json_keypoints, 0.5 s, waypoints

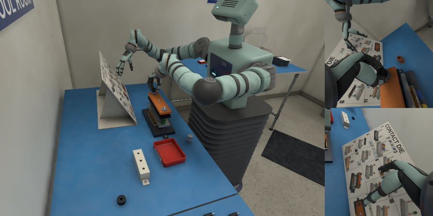R 550 -262 189, 1 0 -100, 82 57 1, 81, tips 12 -11 103, 20 87 105, 6 90 105. L 437 -77 158, -1 -1 -100, -43 90 0, 22, tips 12 -21 104, 20 -56 105, 6 -56 105. Base. Camera 732 786 619, -32 -78 -53, -94 33 7
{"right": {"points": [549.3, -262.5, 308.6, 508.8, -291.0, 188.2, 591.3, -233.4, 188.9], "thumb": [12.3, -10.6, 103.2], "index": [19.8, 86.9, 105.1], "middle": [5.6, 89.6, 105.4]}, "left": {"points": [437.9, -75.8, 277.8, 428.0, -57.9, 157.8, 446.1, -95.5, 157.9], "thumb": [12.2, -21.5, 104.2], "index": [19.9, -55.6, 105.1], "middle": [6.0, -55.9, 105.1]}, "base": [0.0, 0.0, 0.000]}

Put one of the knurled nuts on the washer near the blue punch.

{"right": {"points": [549.4, -262.3, 308.6, 508.9, -290.7, 188.3, 591.4, -233.2, 188.9], "thumb": [12.3, -10.6, 103.4], "index": [19.6, 88.8, 104.5], "middle": [5.7, 89.8, 105.4]}, "left": {"points": [437.1, -76.0, 273.7, 425.2, -54.0, 153.6, 447.2, -99.7, 153.8], "thumb": [12.1, -15.8, 104.4], "index": [20.2, -61.3, 105.2], "middle": [5.7, -61.6, 105.4]}, "base": [0.0, 0.1, 0.000]}
